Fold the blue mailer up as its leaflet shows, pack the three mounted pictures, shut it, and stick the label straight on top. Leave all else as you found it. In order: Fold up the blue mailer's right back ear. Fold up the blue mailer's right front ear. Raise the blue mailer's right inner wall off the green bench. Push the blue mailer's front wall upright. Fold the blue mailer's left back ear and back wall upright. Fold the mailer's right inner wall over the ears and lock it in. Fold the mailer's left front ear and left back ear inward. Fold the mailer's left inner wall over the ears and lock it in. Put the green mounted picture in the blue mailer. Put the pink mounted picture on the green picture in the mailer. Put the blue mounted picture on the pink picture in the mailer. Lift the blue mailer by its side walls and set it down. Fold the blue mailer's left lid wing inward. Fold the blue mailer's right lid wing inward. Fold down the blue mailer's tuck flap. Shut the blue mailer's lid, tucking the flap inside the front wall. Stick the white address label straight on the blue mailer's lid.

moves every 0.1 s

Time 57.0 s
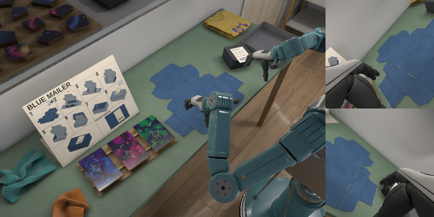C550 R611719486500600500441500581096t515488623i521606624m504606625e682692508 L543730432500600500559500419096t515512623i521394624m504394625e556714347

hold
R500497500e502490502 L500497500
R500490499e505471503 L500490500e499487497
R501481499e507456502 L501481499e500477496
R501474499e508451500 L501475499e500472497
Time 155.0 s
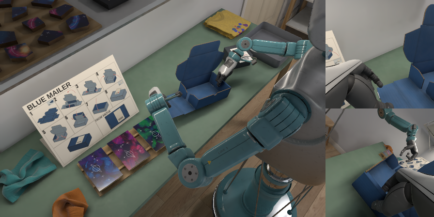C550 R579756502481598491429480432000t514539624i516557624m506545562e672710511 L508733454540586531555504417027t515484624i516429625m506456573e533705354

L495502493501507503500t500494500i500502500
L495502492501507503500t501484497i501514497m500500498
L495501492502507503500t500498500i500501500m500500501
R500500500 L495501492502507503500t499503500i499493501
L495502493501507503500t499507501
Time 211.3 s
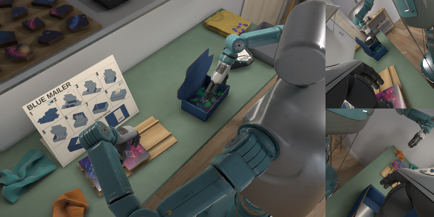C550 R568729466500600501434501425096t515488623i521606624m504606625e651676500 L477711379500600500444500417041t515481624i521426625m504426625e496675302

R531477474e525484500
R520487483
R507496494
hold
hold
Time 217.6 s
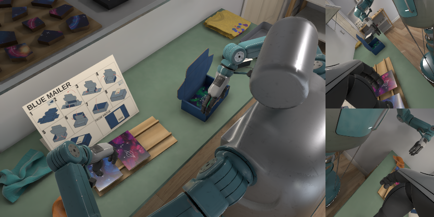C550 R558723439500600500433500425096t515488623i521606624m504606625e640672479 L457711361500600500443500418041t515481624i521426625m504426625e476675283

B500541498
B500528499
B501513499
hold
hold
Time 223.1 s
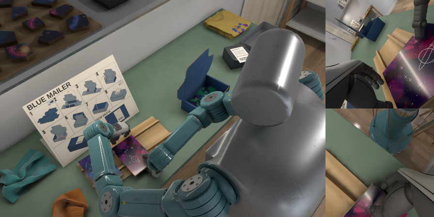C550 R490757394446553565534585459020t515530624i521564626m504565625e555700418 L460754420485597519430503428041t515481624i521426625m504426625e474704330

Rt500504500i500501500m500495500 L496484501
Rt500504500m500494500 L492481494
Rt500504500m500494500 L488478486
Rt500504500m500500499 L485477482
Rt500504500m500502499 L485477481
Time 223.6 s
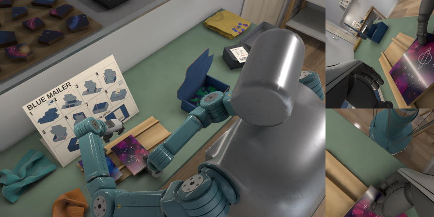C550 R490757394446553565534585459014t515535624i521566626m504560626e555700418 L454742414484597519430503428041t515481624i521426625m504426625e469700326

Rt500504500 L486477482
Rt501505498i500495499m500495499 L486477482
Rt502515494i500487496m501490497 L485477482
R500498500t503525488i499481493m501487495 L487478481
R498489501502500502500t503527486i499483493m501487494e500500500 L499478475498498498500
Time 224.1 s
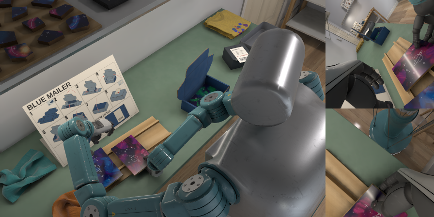C550 R490756394446553565533585459005t515540623i521560624m504560625e555700418 L447730404485597518431503428041t515481624i521426625m504426625e465695318

R496478503504500503500t503526487e498497502 L512478467495495495500
R495471504503500502500m500487494 L518477463494494494500
R495466504502501502500 L519477464494495493500e496488467
R497461504500501500500i500486495 L518478464494495493500
R501457503498503498500e489475512 L519478463493494494500
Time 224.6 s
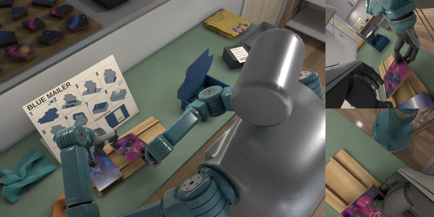C550 R488738396445550567531587461003t516540623i521558623m503557624e553695421 L457718384493600507439501421041t515481624i521426625m504426625e463690301

R514460504496512497500t502526487i500487495m501491496e488470515 L519478463494494494500
R527466506495522497500e491471517 L517479466494495493500
R534472510494527497500e497474521 L511487479496497495500
R536477515494528497500e502475526
R538482522493528498500e508476533 L501500500
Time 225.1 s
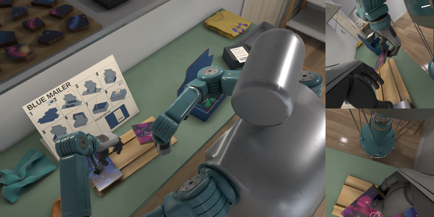C550 R505722401477559577515581443003t516540623i521558623m504557624e550680431 L463711372500600500444500417041t515481624i521426625m504426625e463685289

R539487527494529499500e515476539
R540489530494529499500e521475542
R540490530494528499500e526472542
R540490531493528499500e531469542
R540490533494527499500e537474540
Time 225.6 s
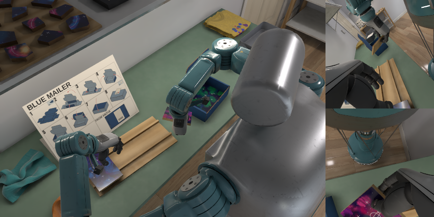C550 R528717417516568572484573434003t516540623i521558623m504557624e562666453 L463711372500600500444500417041t515481624i521426625m504426625e463685289

R538493539495522500500e546486538
R536496546496516501500
R535497550496512501500
R534497550497511501500
R533497549497511501500
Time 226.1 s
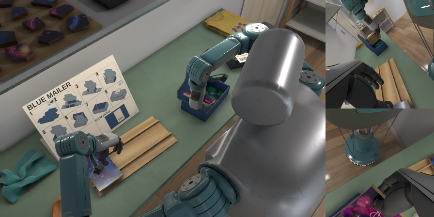C550 R548714441531574560464567435003t516540623i521558623m504557624e592662470 L463711372500600500444500417041t515481624i521426625m504426625e463685289

R534497549497510501500
R534496550498510501500
R531496546498510501500
R519498529499507500500
R507499510
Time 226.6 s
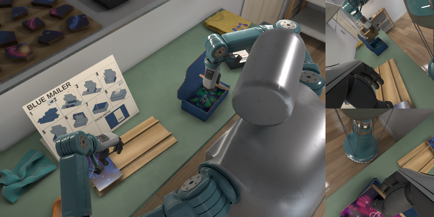C550 R563713461539577551453564439003t516540623i521558623m504557624e620661473 L463711372500600500444500417041t515481624i521426625m504426625e463685289

hold
hold
hold
Rt501526487i499488495m501490495
R496500509499499499500
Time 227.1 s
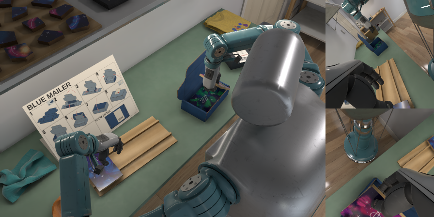C550 R562713462539577551454564439003t516540623i521558623m504557624e620661473 L463711372500600500444500417041t515481624i521426625m504426625e463685289

R489498527497497497500e492495501
R487503532497497496500
R490514521499498496500
R495523508502499497500
R498528501504500498500
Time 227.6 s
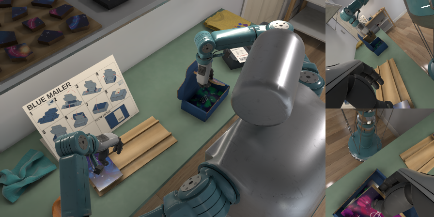C550 R558720472542575551460566436003t516539623i520558623m504557624e615662473 L463711372500600500444500417041t515481624i521426625m504426625e463685289

R498529499504500498500
R499528499504499497500
R499527499505500497500
R499526499505500497500
R499520499503500498500
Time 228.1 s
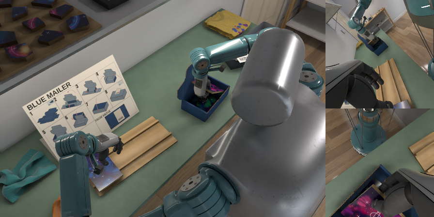C550 R558734472546568556464573441003t516539623i520558623m504557624e610668472 L463711372500600500444500417041t515481624i521426625m504426625e463685289

R500510499
hold
hold
hold
Rt500526487
hold
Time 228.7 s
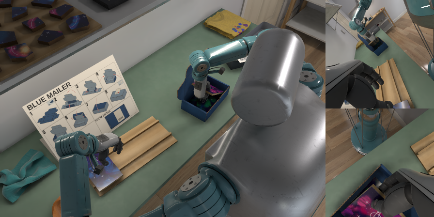C550 R558736472546568557464573442003t516539623i520558623m504557624e609670472 L463711372500600500444500417041t515481624i521426625m504426625e463685289

R499499500
hold
hold
hold
R500504499502500498500
R499509498504500497500
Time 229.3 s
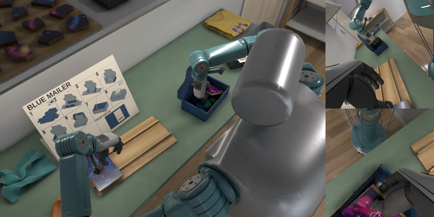C550 R557736472547567557465574442003t515540623i520558623m504557624e608670472 L463711372500600500444500417041t515481624i521426625m504426625e463685289

R498512498505500497500
R499511498504501497500
R499510498503500497500
R499508499
hold
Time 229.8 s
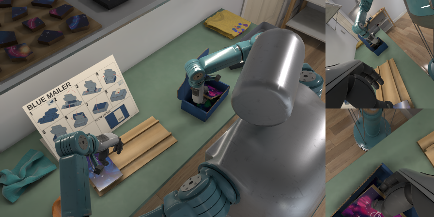C550 R557741471550561561469579447003t515540623i520558623m504557624e604673471 L463711372500600500444500417041t515481624i521426625m504426625e463685289

hold
R501500500
hold
hold
hold
R499501499499501501500t499514495i500494498m500495498
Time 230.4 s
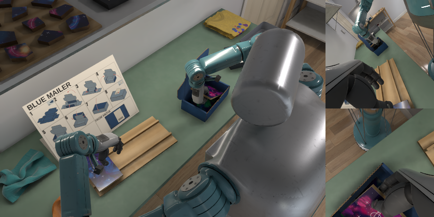C550 R557742471550561561469579447003t515540623i520558623m504557624e604673471 L463711372500600500444500417041t515481624i521426625m504426625e463685289

R498502499497501503500t501500500i500499500m500499500e503497501
R499501500496500504500t500499500i500501500m500501500
R500500501496500504500t500499500i500502500m500502500
R500500501496500503500t500499500i500502500m500502500
R500500501496500503500t500498500i500502500m500503500
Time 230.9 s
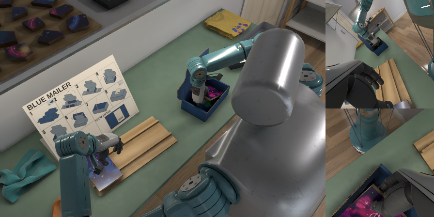C550 R556742471547568556464573442009t516537624i520561624m504560625e607672471 L463711372500600500444500417041t515481624i521426625m504426625e463685289

R500500501496500504500t499489500i500511501m500509500
R501500501496501504500t499483500i500519501m500514500
R501500502496501504500t500480501i500523501m500516501
R501501502496500503500t500480501i501520501m501519500
R501501501496500503500t500481500i501517500m501522499
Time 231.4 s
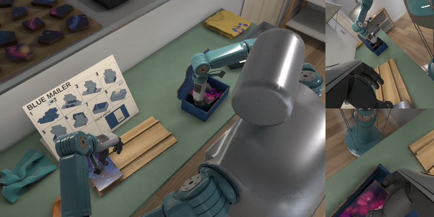C550 R557743471542575551458566437053t515515625i521586626m504580626e611672472 L463711372500600500444500417041t515481624i521426625m504426625e463685289

R501500501496500504500t500481500i500516500m501526498
R501501502496500504500t500483500i500512500m500520499
R501501502496501503500t500485498i500507499m500516499
R501501502497500503500i500506497m499510499
R501502501497500504500
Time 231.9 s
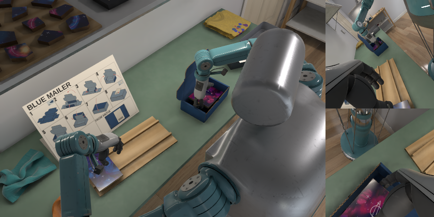C550 R557744472538581545454559433096t515490623i521605624m504609625e616672472 L463711372500600500444500417041t515481624i521426625m504426625e463685289

R501502501496500504500m499504500
R501502502496500504500m500502500
R501502503496500503500m500500501
R501502503496501503500m500498500
R502502502496501504500m500496500
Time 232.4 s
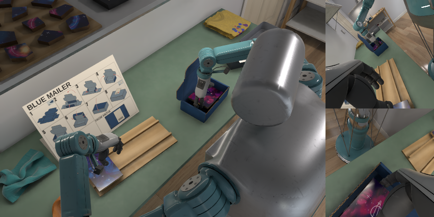C550 R557745473532586539450550430096t515488623i521605624m504611625e619672471 L463711372500600500444500417041t515481624i521426625m504426625e463685289

R502503502496500504500m500496500
R502503502496500503500
R501503503496500503500i500502499
R501503503496500504500i500501499
R502503503497501504500
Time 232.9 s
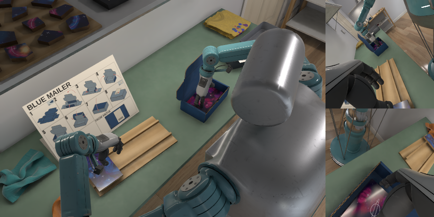C550 R558747474526591532447541426096t515488623i521603625m504607625e623673471 L463711372500600500444500417041t515481624i521426625m504426625e463685289

R503503502497501503500
R502504502496500503500
R501504502496500504500
R502504503496500504500
R502504503496500504500
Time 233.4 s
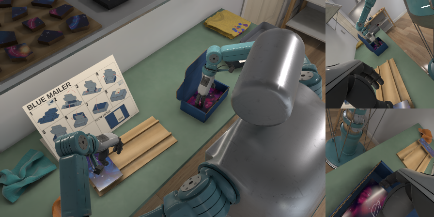C550 R559749475520595526444532424096t515488623i521602625m504607625e626674470 L463711372500600500444500417041t515481624i521426625m504426625e463685289

R502504503496500503500
R502505502496501503500
R501505502497501504500
R501503502498500502500
hold
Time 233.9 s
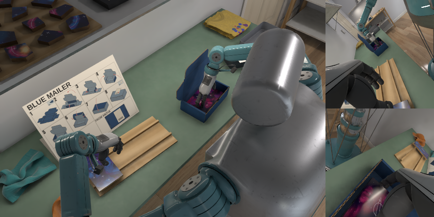C550 R559751476515597519441524423096t515488623i521602625m504607625e628675469 L463711372500600500444500417041t515481624i521426625m504426625e463685289

R500500500500500500500
hold
hold
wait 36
R500495500t500510502i500498500m500494501 L500502510502502501500
R501489500t500516502i500492500m500489501 L499505520503504503500
